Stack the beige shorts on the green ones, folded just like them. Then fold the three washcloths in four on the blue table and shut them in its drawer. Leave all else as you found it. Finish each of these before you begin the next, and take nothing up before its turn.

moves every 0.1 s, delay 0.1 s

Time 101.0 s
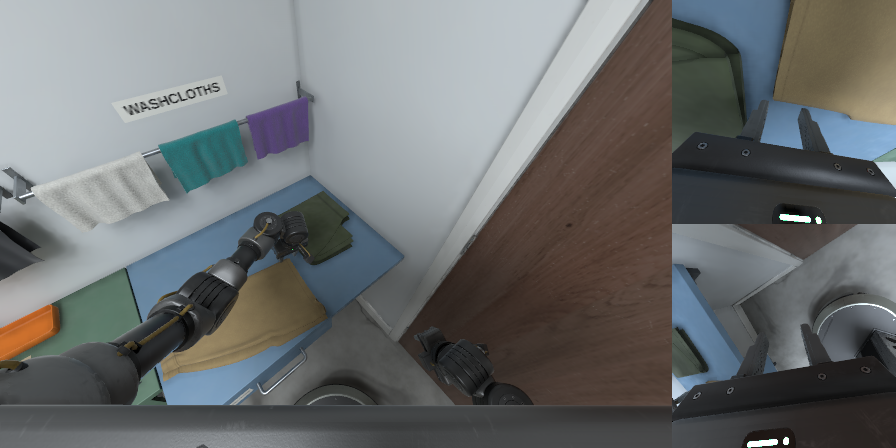C551 R559687290496593537539536415046e586638197 L455691365474596514418486444042e432624296 E500550

R468504516500507511500e494508521
R461504518500508513500e492510525
R455503520500509514500e491511529
R449503521499509516500e490512532
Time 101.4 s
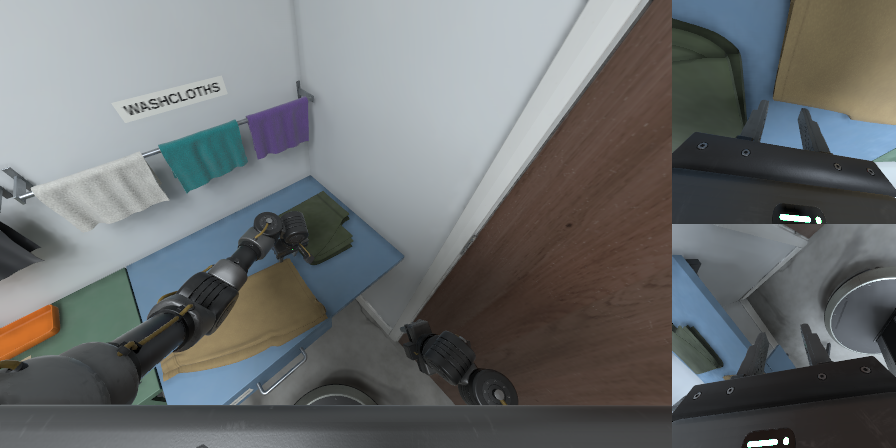C551 R548689296487591539526541413046e585641204 L455692365474596514418486444042e432624296 E500550

R444501521498510517500e489511536
R441500521496510518500e488509540
R438499519494511518500e488508543
R438498517492510518500e487507546
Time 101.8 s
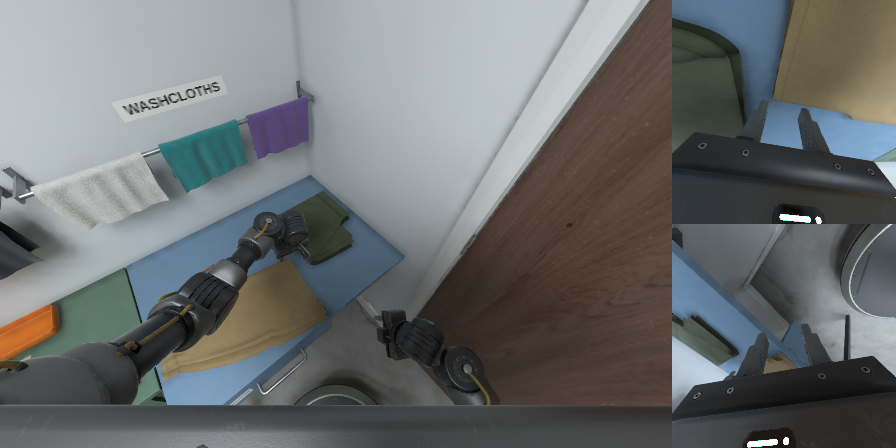C551 R528689304474588539506542409046e581645217 L455691365474596514418486444042e432624296 E500550

R437497514491510518500e487505548
R438495512489510517500e487503550
R440495508487510516500e487500552
R445496505486510514500e486497553
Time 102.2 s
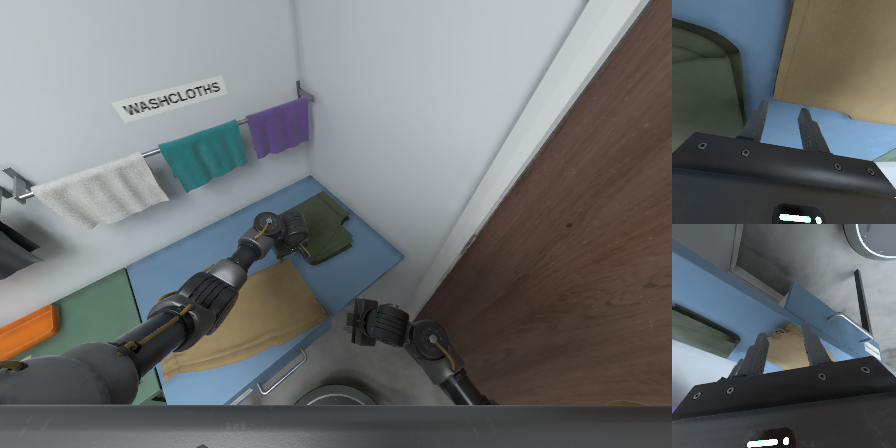C551 R505688310459585535484531406046e577647235 L455692365474596514418486444042e432624296 E500550

R450498503484510511500e487494553
R456500501484510508500e486490553
R464501500483510505500e487487553
R472504499483511503500e488485550
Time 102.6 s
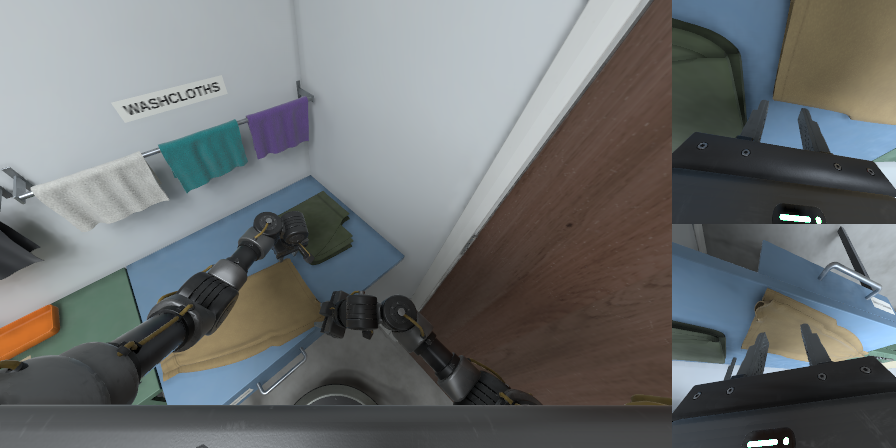C551 R486687311451583525468509406046e572645255 L455691365474596514418486444042e432624296 E500550

R479505500483512500500e488483549
R486507501484512498500e488481547
R493507503485513496500e488479545
R500507505487513494500e489478540
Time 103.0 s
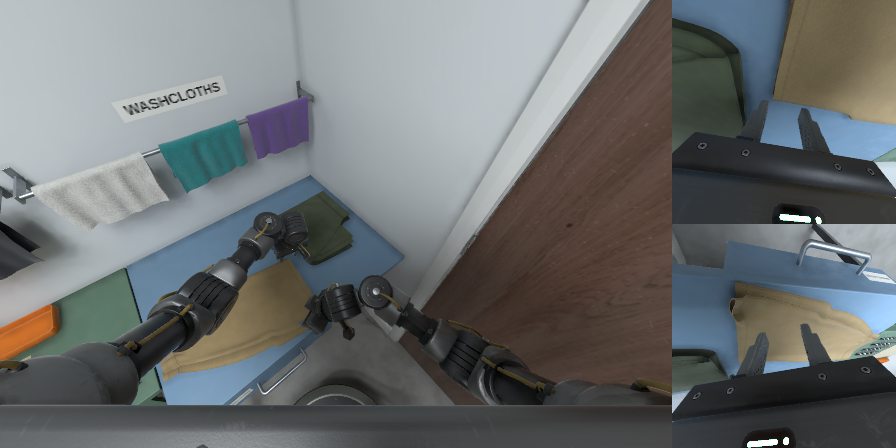C551 R477689311452587514454490412046e567639273 L455691365474596514418486444042e432624296 E500550

R505507507488514492500e490478537
R510507509490514492500e490478534
R512507511491514492500e492479530
R514505512493514492500e492480526
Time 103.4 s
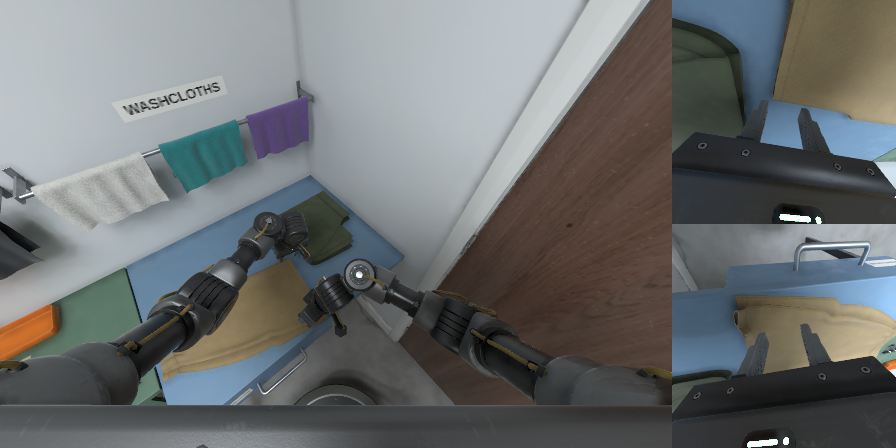C551 R478692314462592508438481424046e564631287 L455691365474596514418486444042e432624296 E500550

R514504511495513492500e492482522
R514503511496511492500e493484519
R512502510497509493500e494486516
R510501508498507495500e496489512
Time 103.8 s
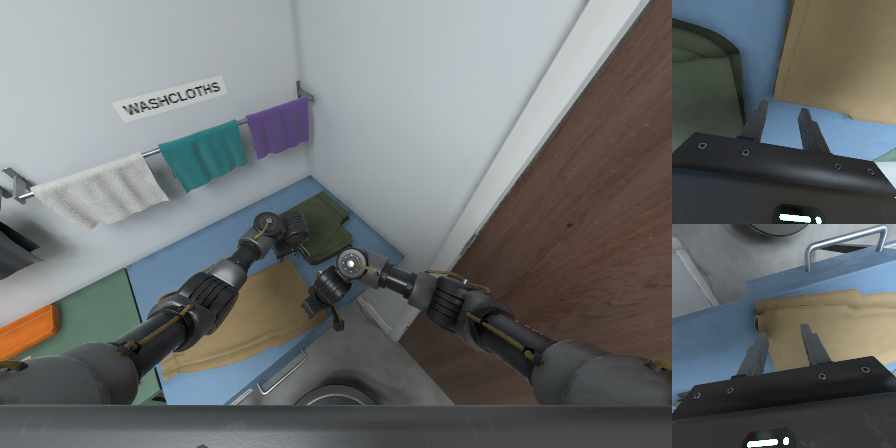C551 R483694318473596507424483437046e561624295 L455692365474596514418486444042e432624296 E500550

R507500506499506497500e498492508
R505500503499503498500
hold
hold
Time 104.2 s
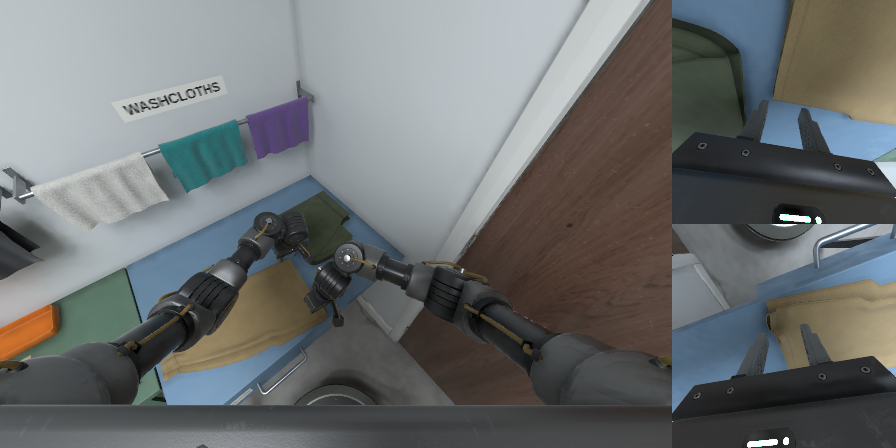C551 R486694321478597506419486444046e560621299 L455692365474596514418486444042e432624296 E500550

hold
R499503500 L499505500500500500503
R500507500501500500503 L499510500500500500506
R501513499 L498517500
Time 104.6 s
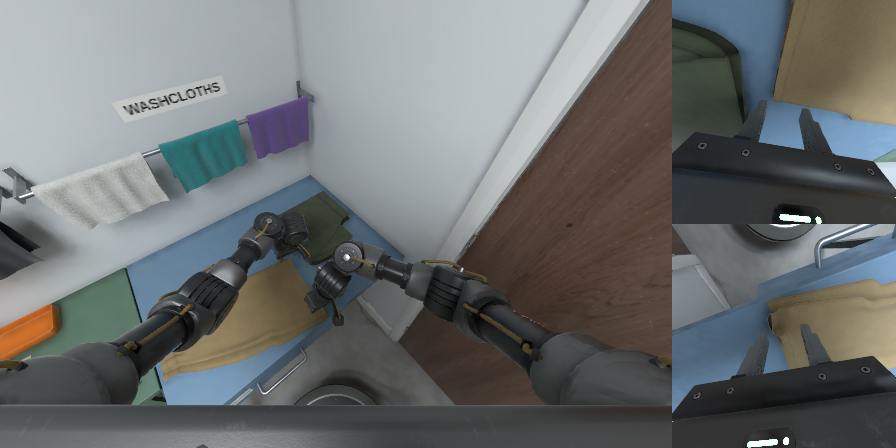C551 R486695321479598506419486444046e560621299 L455693365474596514418486444048e432624296 E500550

R501517499 L497521500500500499500
R501520499500500499500 L497525500
R501521499 L497525500
R500518499 L499521500
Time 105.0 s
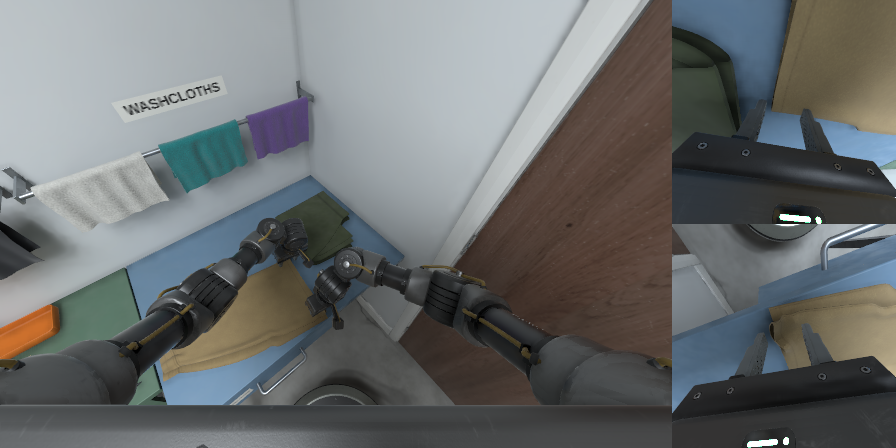C551 R486701321480598507419487444049e560623297 L454701365475596514418487444048e432623297 E500550

R501514499 L500514500501500500500
R500508500 L501507500
hold
hold
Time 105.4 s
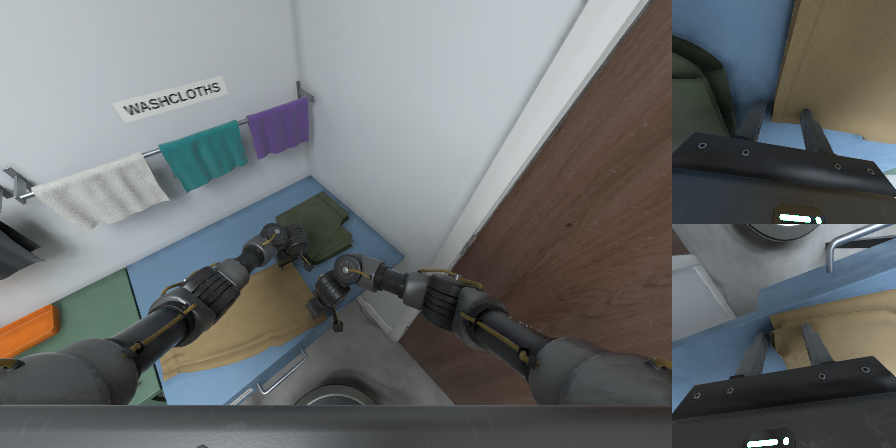C551 R486705321480598507419487443049e559624297 L454705366475596515419487443048e433623299 E500550

hold
R499503499499500501495 L499502499499500501496
R498502498499500502489 L498502498498500502490
R497502498498500503500 L497502497
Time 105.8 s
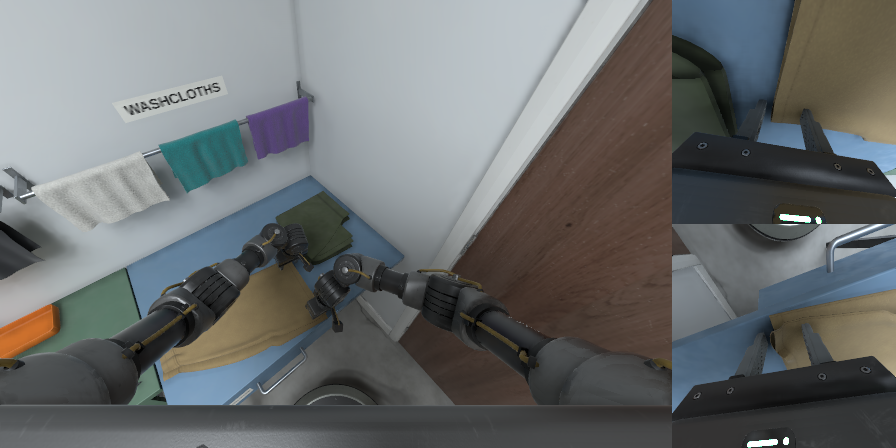C551 R487705321480598507418488443049e559624296 L454705366475596515419487444042e433623299 E500550

R496502497497500504492 L496502497498500502495
R494502496497500504500 L495502497498500503500
R494502496497500504493 L494502496497500504493
R493502495497500505500 L494502496496500505500
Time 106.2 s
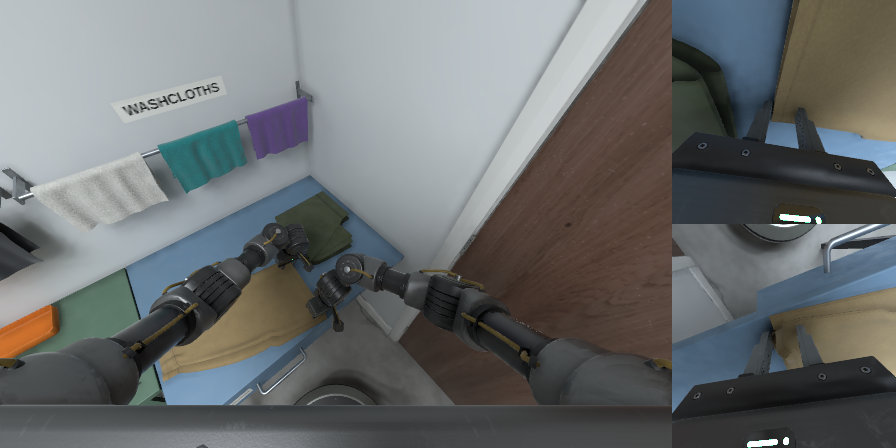C551 R486705320477597505419484444027e559624296 L453705365472595513419484444027e433622299 E500550

R494502496496500505494 L493502496496500505495
R493502496496500506500 L493502496496500506500
R495502497495500507494 L494502496495500506493
R493502496496500506500 L494502497496500505500
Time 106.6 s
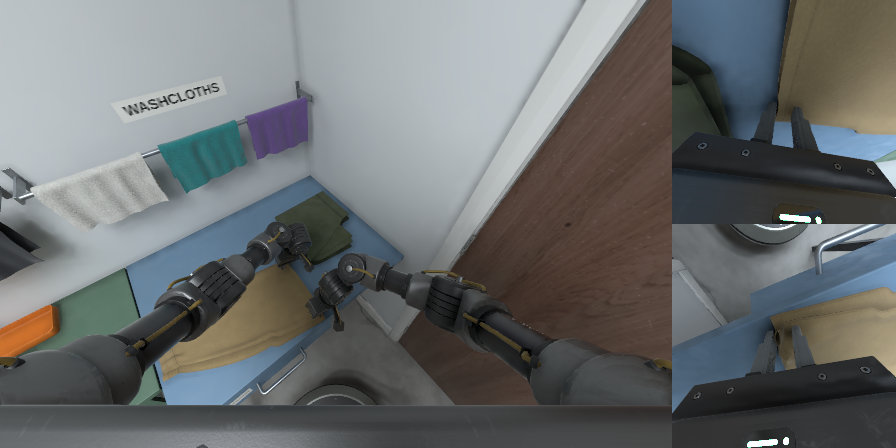C551 R484705319472596501420477445016e560625296 L451705364466594509420476445016e436621301 E500550

R494502497497500505493 L494502497497500504494
R493502496 L494502497
R496501498499500502497 L494501497499500501497
R495501497
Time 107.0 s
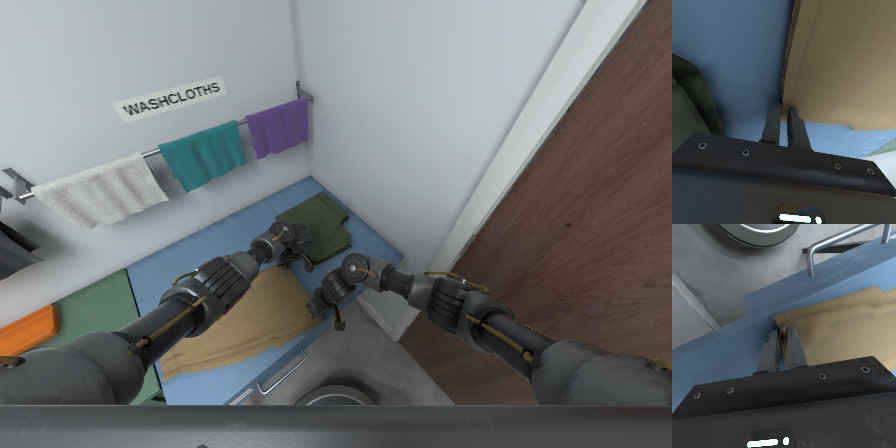C551 R483705318467594498421471445007e561625295 L450705363462592506421471446007e439619302 E500550

L497500499
R498500499 L498500499
hold
hold
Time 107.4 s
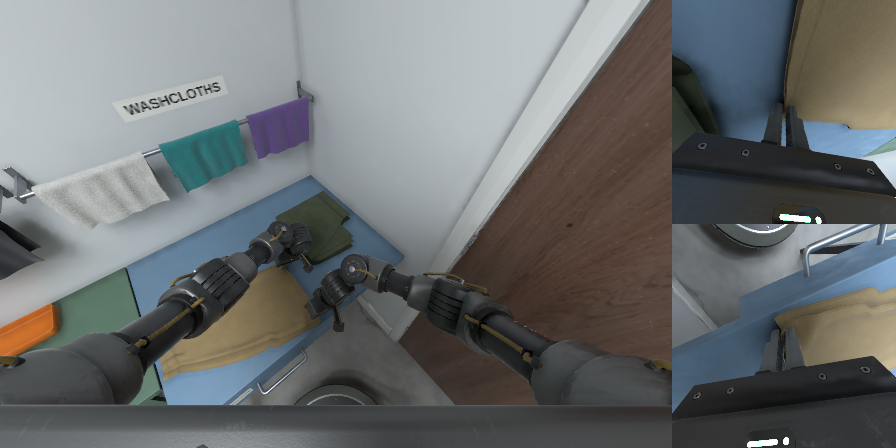C551 R482705318466594498421471446007e561626294 L450705362462592505421471446007e438620301 E500550

R499500500500500500495
hold
hold
R502503500 L499501500
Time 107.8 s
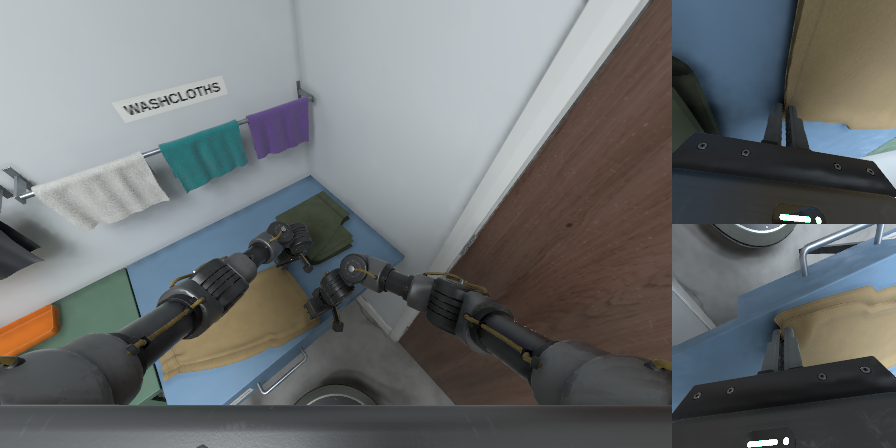C551 R482705318466594498422470446003e561626295 L450705363462592505421471446007e438620301 E500550

hold
R502503500500500499500
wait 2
R500499499500500500500 L499497500501500500500
R500494499500500501500 L498493499503500500500
R498487498500501503500 L497486498505501501495e482510490
R496481497500501505500 L496481497506501501500e479511487
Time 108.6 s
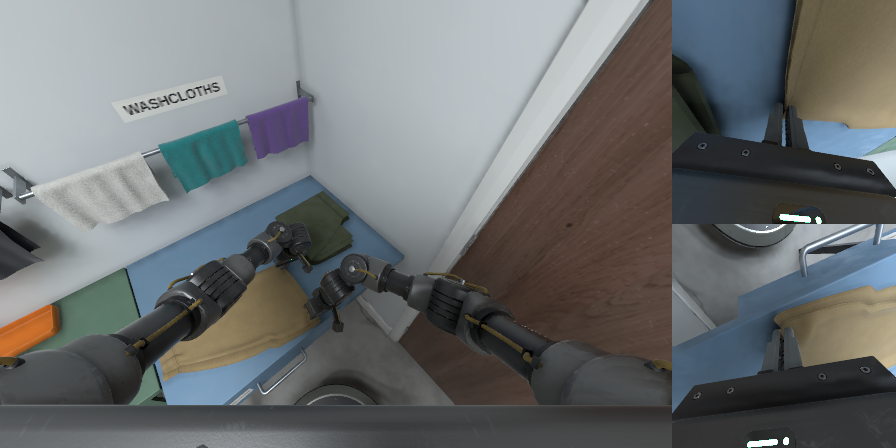C551 R482704317465594498422470446003e562626294 L449704362462592507421472445006e436621300 E500550

R495478496500501506500 L495478496507502500500e479512485
R495478496500501506500 L495479496507502499500
R496482497500501505500 L496483497506501500500
R497487498500501503500 L497487498505501500500
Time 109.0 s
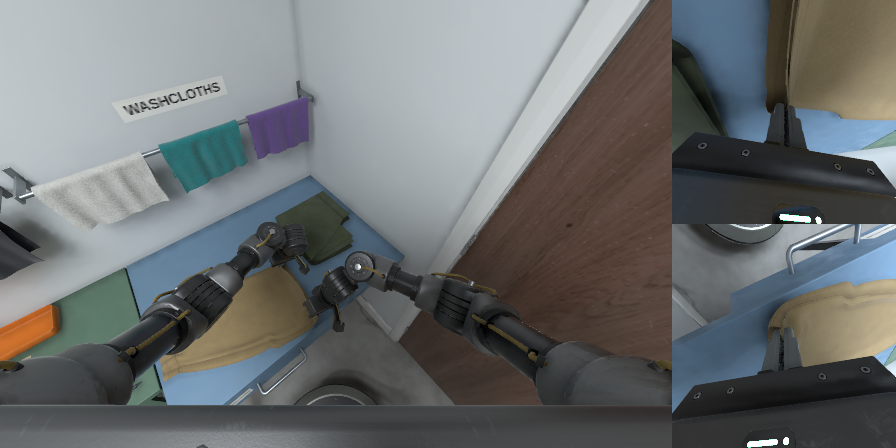C551 R480697316459591499423465447003e566626294 L448696361463591516420477445003e428626295 E500550

R499493499 L498493500
R500497500500500501500 L498497500
hold
hold
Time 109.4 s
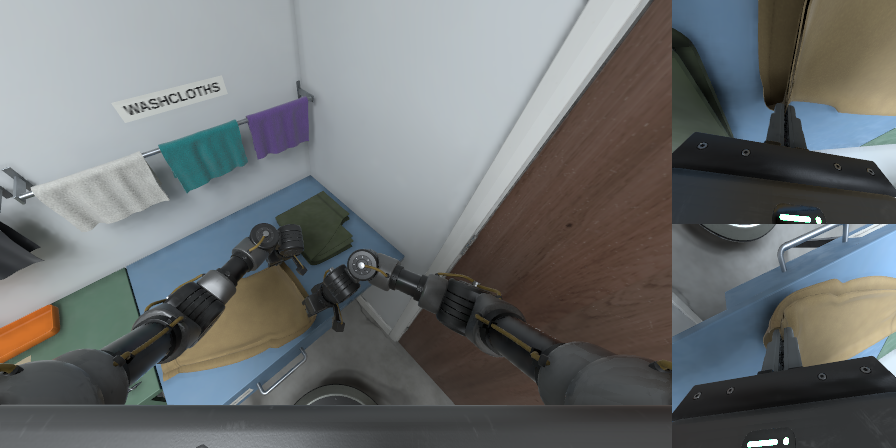C551 R480693316457590499424463447003e568626294 L447693360463591520419479445003e425628292 E500550

hold
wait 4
R497495498500501501500e502498502 L498494498502500499500
R494488496500501503500 L496488497504500498500
R489480493500501506500 L490481493507501497500
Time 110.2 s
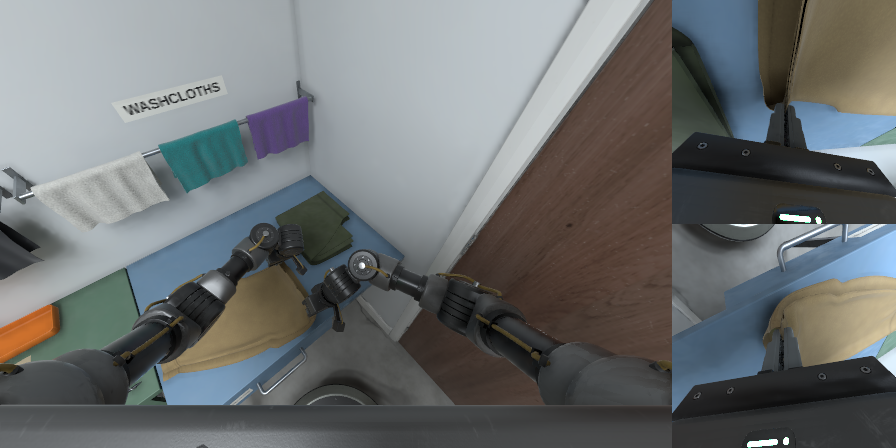C551 R479693315456590499424462447003e568626293 L447693360463591520419480445003e425628291 E500550

R485476489499501508500 L486477490509501497500
R481475487499501509500 L481475488511501497500
R479476485499501509500 L480476487511500497500
R477479485500501509500 L478479486510500497500
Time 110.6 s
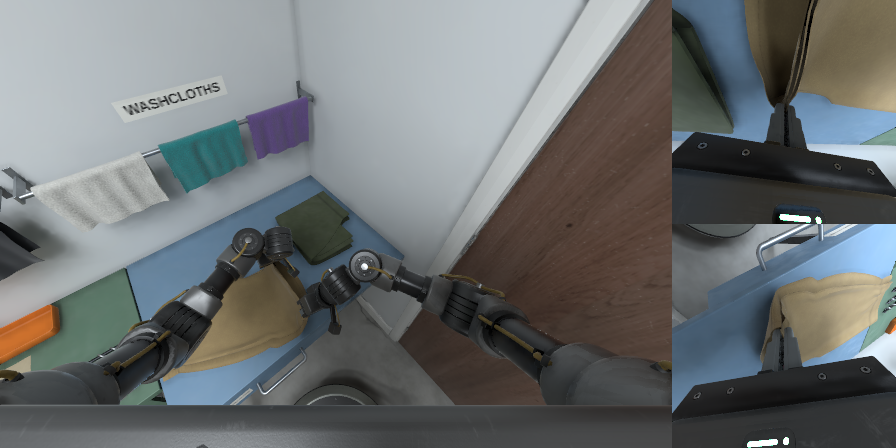C551 R474685312448586500427456449003e569627293 L442685357467589531418489444003e417633282 E500550

R476481484500502510500 L477482485509500497500
R476484483499502510500 L476484484510500498500
R476485483499502510500 L476485483510500498500
R475487482499503509500 L475487482510500499500
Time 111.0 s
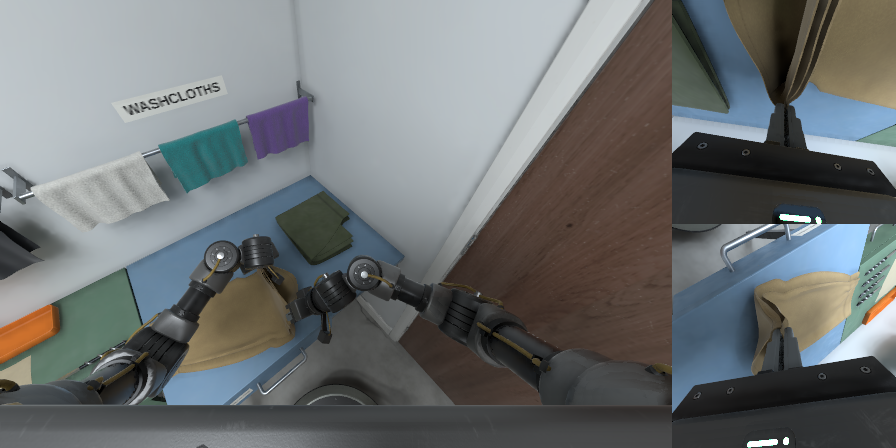C551 R466677306438579501431447450003e568630289 L434677352471586542418500443003e407636271 E500550

R474488482499503509500 L474489482510499499500
R474490481499503509500 L473490482510499499500
R475491482498502509500 L474491483509500499500
R479493485498502507500 L478493485508500499500
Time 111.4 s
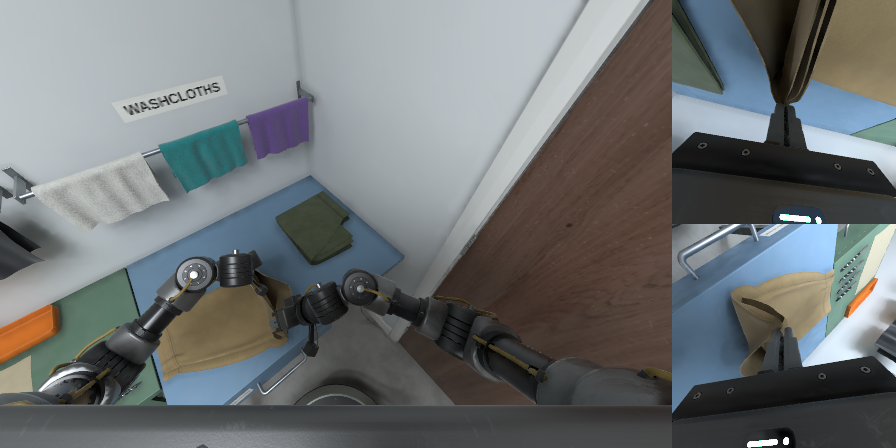C551 R456673300430571502436439453003e565634283 L425673345472580553418509443003e389631264 E500550

R484494489499502506500 L483496488506500499500
R492497494 L490498494
L496500498
hold
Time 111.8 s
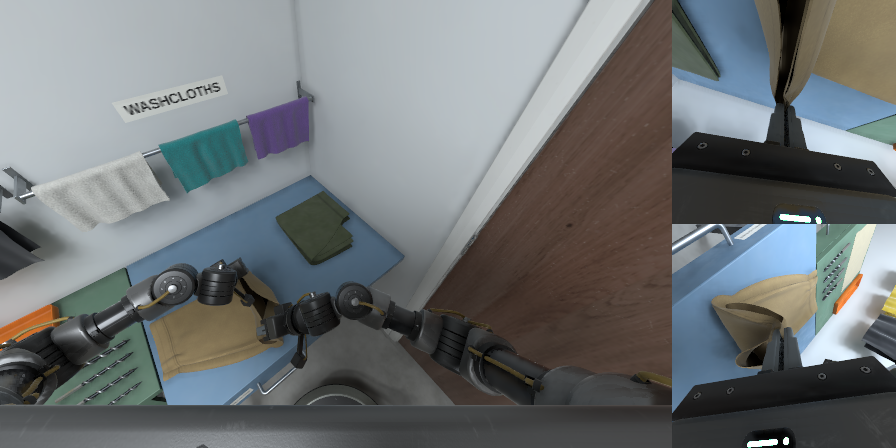C551 R450671295425566503440433456003e563637278 L418671340473576559418514444003e372617266 E500550

hold
hold
hold
hold
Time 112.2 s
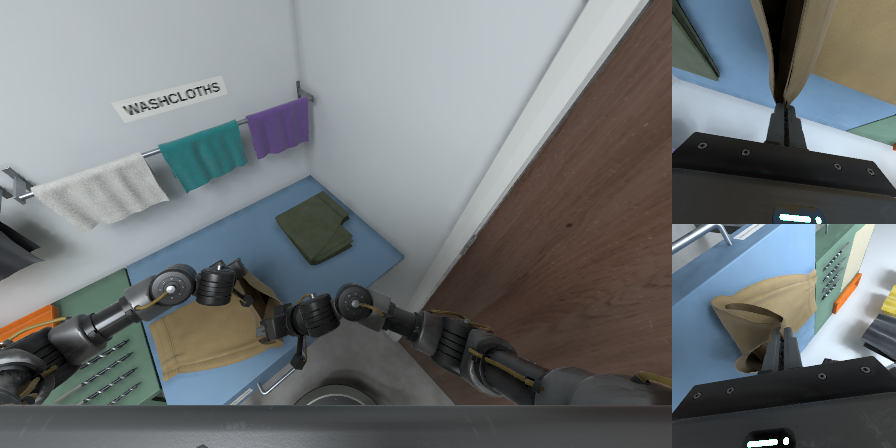C551 R449671295425566503440433456003e563637278 L418671340473576559418514444003e372617266 E500550

hold
hold
hold
hold
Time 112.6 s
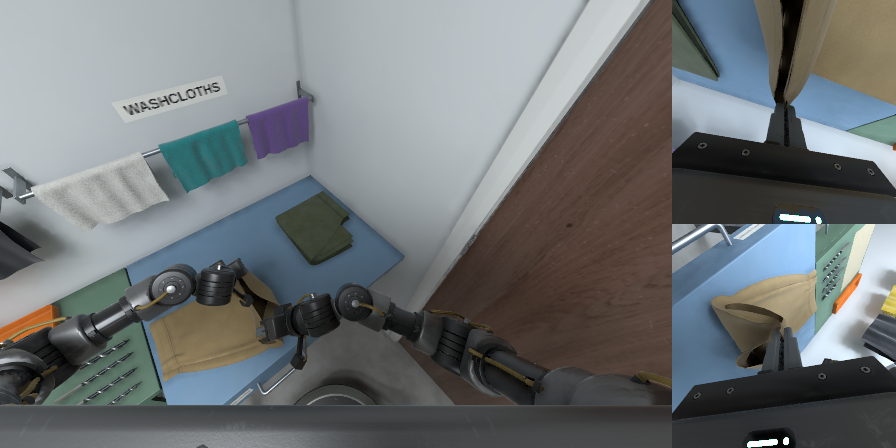C551 R449671295425566503440433456003e563637278 L418671340473576559418514444003e372617266 E500550

hold
hold
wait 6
L501499501
B499500502
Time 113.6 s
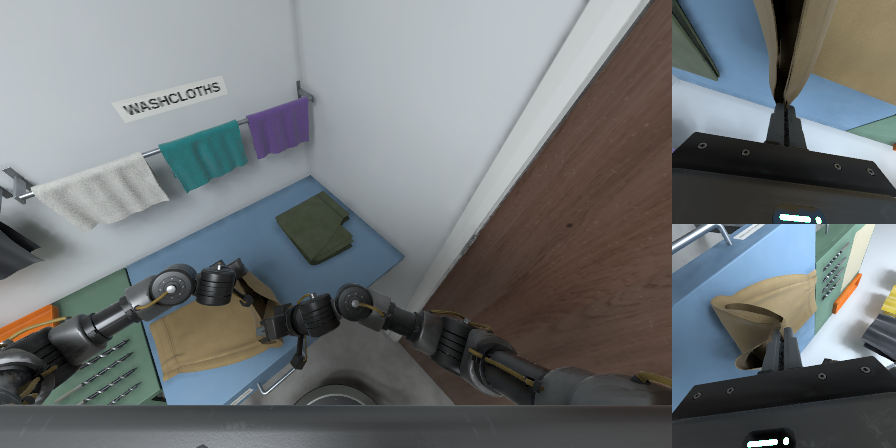C551 R449671295425566503440433456003e563637278 L418671340473576559418514444003e372617266 E500550

R501500500 L502499501 B499500504
R501500501 L501500501 B499500506
R501499501 L502500502 B500500507
R502499502500501500500 L503499504500501500500 B499500508
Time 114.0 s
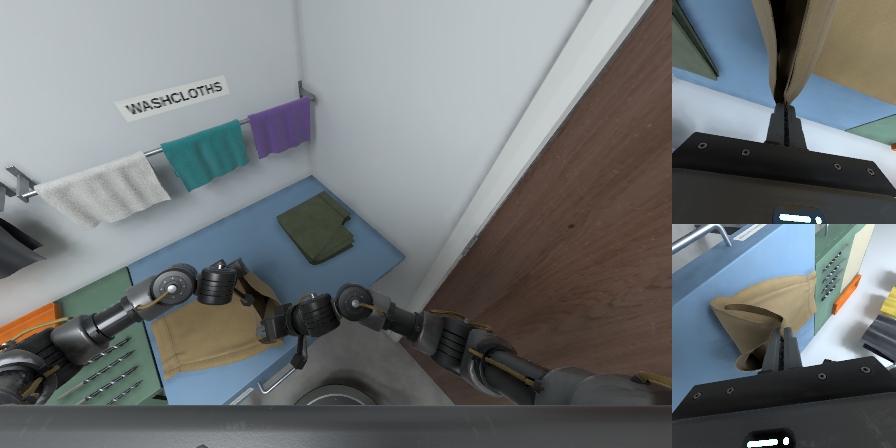C551 R450671295425566503440433456003e563637278 L418671341473576559418514444003e373618266 E500550

R504500503 L506499505 B499500508
R506500504500502500500e506499502 L508499505500502500500 B499500510
R505499503 L508499505 B499500512
R505499504500502500500 L508499507501502500500 B499500513
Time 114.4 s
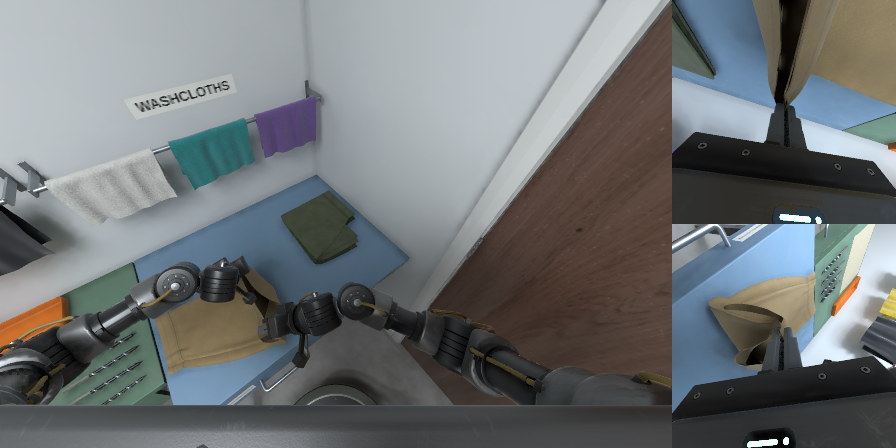C551 R451671296425566504440433456003e564637278 L420671342474576559418514445003e375619267 E500550

R506500505499502500500 L509500508501502500500 B499500514
R508500506499503500500 L511500508500503500500 B499500515
R509500506500503501500 L513500509500503500500 B498500516
R509500505500503501500 L515500509500503500500 B498500518
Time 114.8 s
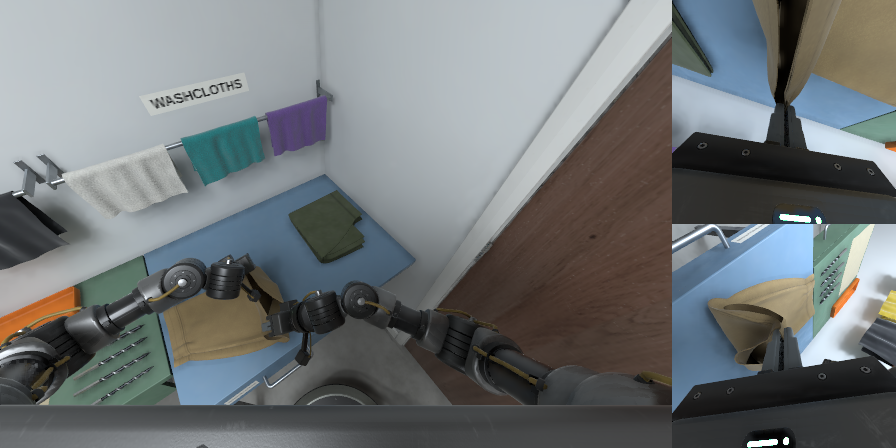C551 R453671298425566505438433459003e566636278 L423671345475576560416514447003e376618271 E500550

R510500505500503500500 L515499510501503500500e509498515 B498500519
R510500507500504500500 L516499510500504500500e511500515 B498500520
R511500508500504500500 L517499512500504500500e511499516 B498500520
R512500508500504500500 L519500512500504500500 B498500521
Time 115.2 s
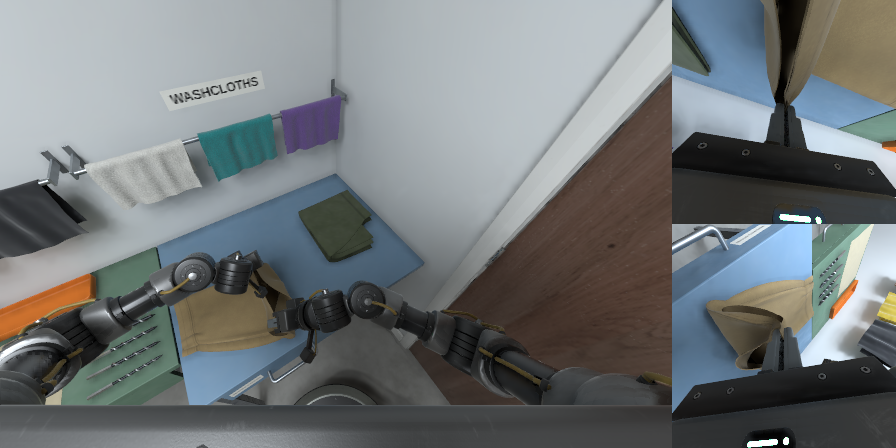C551 R456670301425566509437433461003e569637277 L429670349478576561414514451003e379618276 E500550

R513499508500504500500 L520500512500504500500 B498500522
R514500508500504500500 L521499511500505500500 B498500523
R514500507500505500500 L522499512500505500500 B498500524
R514500507500505500500 L522499512500505500500 B497500524
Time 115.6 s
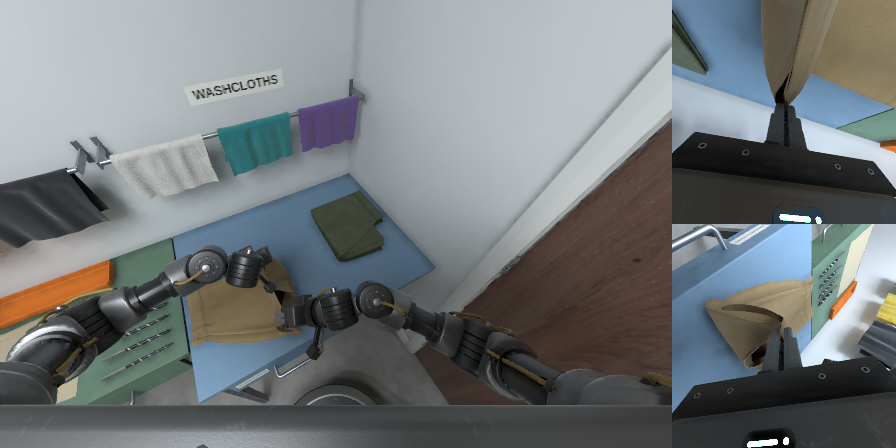C551 R461670304426566513435433465003e573637276 L436671353481576562411514456003e384618281 E500550

R515500508500505500500 L524500513500505500500 B497500524
R516499509500505500500 L525499512501505500500 B497500525
R517500508500505500500 L525499512501505500500 B498500526
R517500508500505500500 L526499512500505500500e516496517 B498500526
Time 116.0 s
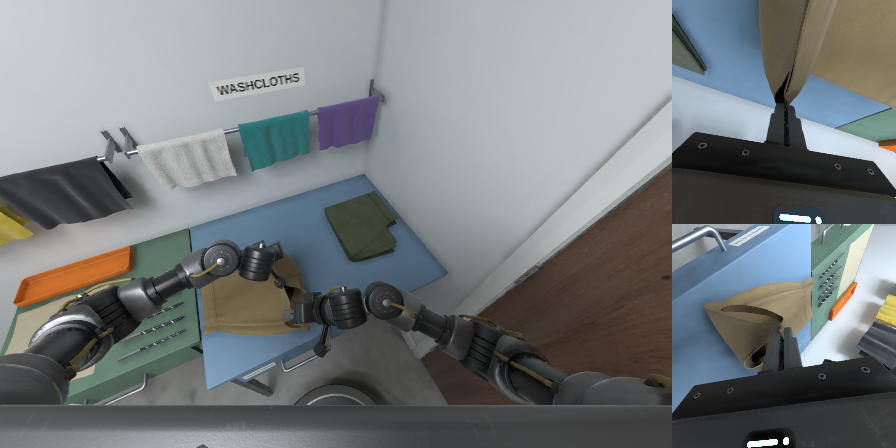C551 R467671307427566518432433469003e578637274 L445671358485576563409514462003e389618287 E500550

R517500507500505500500 L526500511500505499500e517497516 B498500526
R518500507500505500500 L528500511500505500500e518496517 B497500526
R518499507500506501500 L528500511500506500500e518497515 B497500526
R518499507500506501500 L529499510500506500500e519496515 B497500526
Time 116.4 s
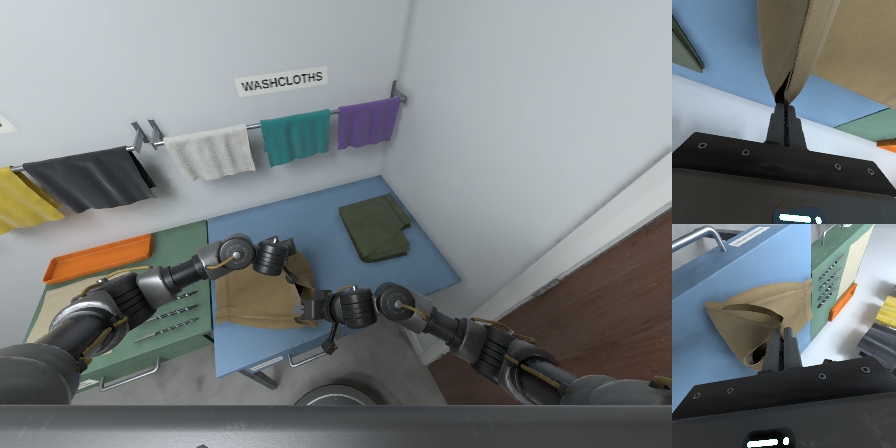C551 R473670309428566522430433474003e583637272 L455671362489576564406514468003e396616293 E500550

R518500506500506500500 L528499510500506500500e518496514 B498500527
R518500506500505500500 L528499509500505500500e518496514 B498500527
R518500506500505500500 L529500509500505499500 B497500526
R519500506500505500500 L530500508500506499500 B497500525
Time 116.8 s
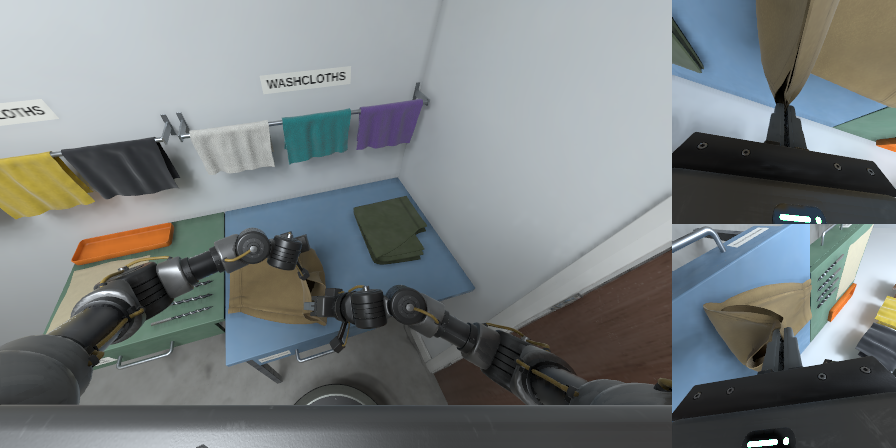C551 R480671312430566528429433479003e588637270 L466671366494576565404513475003e403615298 E500550

R519500504501506500500 L530499507501506500500 B497500525
R519500504501506500500e516498493 L529499506501506500500 B498500526
R519500504500506500500e516497493 L528499507500505500500 B498500525
R518499505500505500500 L528500506500505500500 B498500524
